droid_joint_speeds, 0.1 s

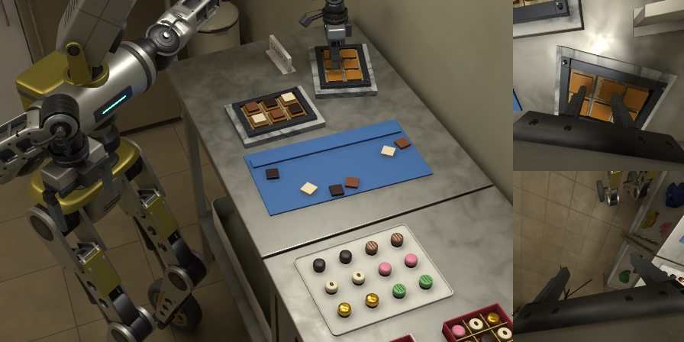R joints 149 60 -110 105 127 -113 48, 329 -289 315, 0 0 -100, 0 100 0, 110. L joints 56 100 -63 71 104 -84 10, 288 649 58, 7 -9 -99, -61 78 -12, 44. Torso joints 398. Base. Camera 1203 -876 1329, -45 57 -69, 81 59 -4

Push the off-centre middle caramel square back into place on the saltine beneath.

[0.00, 0.00, 0.00, 0.00, 0.00, 0.00, 0.00, 0.00, -0.08, 0.08, -0.07, -0.06, -0.19, 0.11, -0.14, 0.60, 0.000, 0.000, 0.000, 0.00]
